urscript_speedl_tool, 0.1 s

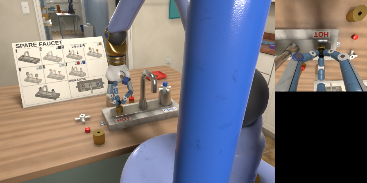R -75 363 720, 0 100 0, -99 0 15, 14, tips 0 -15 146, 13 7 146, -13 8 146. Base. Camera 1290, 0 41 91, 100 1 0

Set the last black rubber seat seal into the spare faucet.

speedl(in_tool([-0.001, 0.001, 0.023, 0.00, 0.00, 0.00]), a=5)
rq_move(255)
set_thumb([0.000, 0.000, 0.000])
set_index([0.000, 0.000, 0.000])
set_middle([0.000, 0.000, 0.000])
set_base([0.000, 0.000, 0.00])
